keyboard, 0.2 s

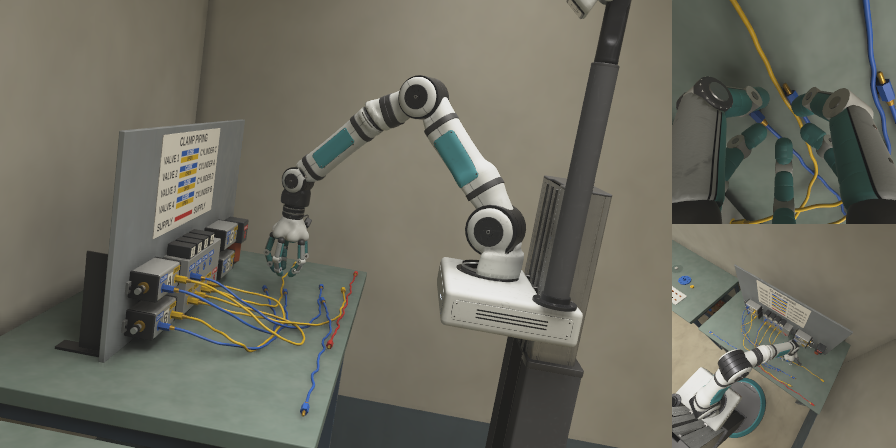R -68 496 1856, -1 100 5, 20 5 -98, 40, tips 0 -35 147, 24 -8 147, 15 20 146, -15 20 147, -24 -8 146. Base. Camera 565, 3 19 98, 99 -15 0

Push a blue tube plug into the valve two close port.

> d2 r1 s5 e1 x1
